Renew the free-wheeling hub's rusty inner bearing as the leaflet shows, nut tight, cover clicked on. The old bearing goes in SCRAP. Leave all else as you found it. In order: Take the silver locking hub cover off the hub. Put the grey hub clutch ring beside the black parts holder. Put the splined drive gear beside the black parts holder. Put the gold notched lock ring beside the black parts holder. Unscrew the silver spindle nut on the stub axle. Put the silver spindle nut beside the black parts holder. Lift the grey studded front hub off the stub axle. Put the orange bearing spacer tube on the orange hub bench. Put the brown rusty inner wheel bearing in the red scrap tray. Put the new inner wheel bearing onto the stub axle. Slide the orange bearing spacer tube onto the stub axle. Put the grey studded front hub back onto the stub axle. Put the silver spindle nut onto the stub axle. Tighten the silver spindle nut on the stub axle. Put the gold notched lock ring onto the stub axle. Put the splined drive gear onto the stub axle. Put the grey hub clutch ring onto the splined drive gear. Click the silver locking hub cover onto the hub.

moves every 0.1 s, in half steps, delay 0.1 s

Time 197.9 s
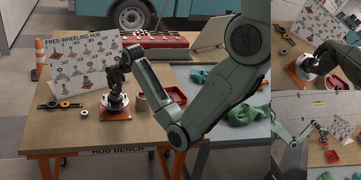C534 R490661489500600500453500588040t519526648i531586650m508586650r487548579e554644403

R501500502498436501500
R500500500498434501500
R500500500498432501500
R500500500498426501500
R500500500498420501500
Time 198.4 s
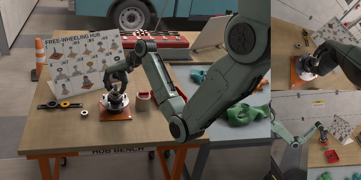C534 R491661489501600501410500543040t519527648i530585650m508586650r487548580e555642412

R501500502498416501500
R501500502497412499500
R500500500497420499500t500501500i500497500m500498500
R500498500498454501500t500504500i500494500m500495500
hold
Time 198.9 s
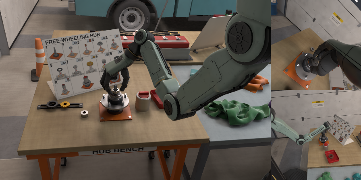C534 R490662489500600501406500466039t519527648i530585650m508585650r487548580e550632429

Rt500504500i500494500m500495500
Rt500503500i500499499m500495500
Rt500503500m500495500
Rt500503500m500495500
Rt500503500i500501500m500501500
